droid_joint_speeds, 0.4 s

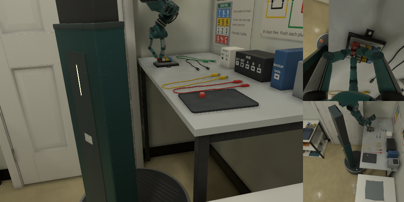R joints -19 19 62 37 -96 69, 417 182 58, 1 0 -100, 63 -78 0, 18, tips 0 -17 153, 15 9 152, -15 9 153. Torso joints 837. Base. Camera -521 -652 269, 67 65 -36, 68 -73 -4

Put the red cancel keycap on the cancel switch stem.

[0.07, -0.16, 0.39, 0.05, -0.15, 0.20, 0.81, 0.000, -0.009, 0.000, 0.007, 0.004, 0.000, -0.007, 0.003, 0.000, 0.000, 0.000, 0.000, 0.000]
